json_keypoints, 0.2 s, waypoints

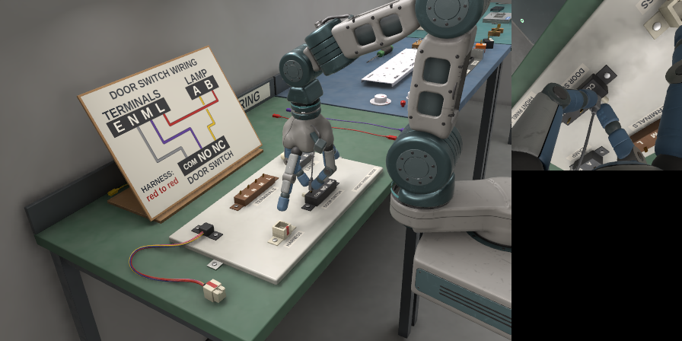R 420 148 68, 1 -6 -100, 99 17 0, 5, tips 0 -12 157, 113 0 147, 0 12 157, -113 0 147. Base. Camera -187 862 601, 65 -60 -47, -70 -71 -8
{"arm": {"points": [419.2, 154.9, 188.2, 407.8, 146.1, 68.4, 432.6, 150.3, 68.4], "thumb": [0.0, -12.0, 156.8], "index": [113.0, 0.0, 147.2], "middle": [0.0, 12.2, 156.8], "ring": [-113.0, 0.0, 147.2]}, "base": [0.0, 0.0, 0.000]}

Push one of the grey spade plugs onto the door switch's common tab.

{"arm": {"points": [419.6, 153.4, 186.3, 409.2, 151.1, 66.4, 429.0, 154.5, 66.3], "thumb": [0.0, -10.4, 156.1], "index": [112.9, 0.0, 147.3], "middle": [0.0, 10.0, 155.6], "ring": [-112.9, 0.0, 147.3]}, "base": [0.0, 0.0, -0.001]}
